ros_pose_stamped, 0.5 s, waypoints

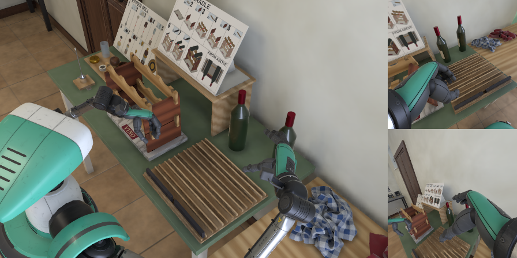R 511 -294 1315, -1 85 -53, 88 26 40, 96, tips 15 -12 123, 21 106 124, 4 106 125, -13 107 122, -28 104 102. L 416 111 1088, 0 -41 -91, -99 11 -5, 25, tips 15 -27 124, 21 -67 125, 4 -67 125, -12 -67 121, -27 -69 109. Base. Camera -35 -736 2087, 42 56 -71, 79 -61 0
right_pose: {position: {x: 0.5110, y: -0.2938, z: 1.3148}, orientation: {x: -0.445, y: -0.752, z: -0.417, w: 0.252}}
right_gripper: {position: 0.0960}
right_thumb: {thumb_x: 0.0149, thumb_y: -0.0121, thumb_z: 0.1231}
right_index: {index_x: 0.0211, index_y: 0.1057, index_z: 0.1242}
right_middle: {middle_x: 0.0039, middle_y: 0.1063, middle_z: 0.1253}
right_ring: {ring_x: -0.0125, ring_y: 0.1067, ring_z: 0.1216}
right_little: {little_x: -0.0281, little_y: 0.1044, little_z: 0.1022}
left_pose: {position: {x: 0.4159, y: 0.1108, z: 1.0883}, orientation: {x: 0.648, y: -0.732, z: 0.157, w: 0.141}}
left_gripper: {position: 0.0246}
left_thumb: {thumb_x: 0.0153, thumb_y: -0.0272, thumb_z: 0.1240}
left_index: {index_x: 0.0207, index_y: -0.0668, index_z: 0.1248}
left_middle: {middle_x: 0.0041, middle_y: -0.0667, middle_z: 0.1252}
left_ring: {ring_x: -0.0125, ring_y: -0.0669, ring_z: 0.1212}
left_little: {little_x: -0.0272, little_y: -0.0691, little_z: 0.1092}
base: {forward: 0.0000, left: 0.0000, turn_left: 0.000}

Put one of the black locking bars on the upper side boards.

right_pose: {position: {x: 0.5111, y: -0.2937, z: 1.3150}, orientation: {x: -0.444, y: -0.752, z: -0.417, w: 0.252}}
right_thumb: {thumb_x: 0.0149, thumb_y: -0.0120, thumb_z: 0.1231}
left_pose: {position: {x: 0.4052, y: 0.0660, z: 0.9177}, orientation: {x: 0.654, y: -0.733, z: 0.141, w: 0.124}}
left_gripper: {position: 0.0250}
left_thumb: {thumb_x: 0.0152, thumb_y: -0.0273, thumb_z: 0.1240}
left_middle: {middle_x: 0.0042, middle_y: -0.0668, middle_z: 0.1252}
left_little: {little_x: -0.0271, little_y: -0.0692, little_z: 0.1092}
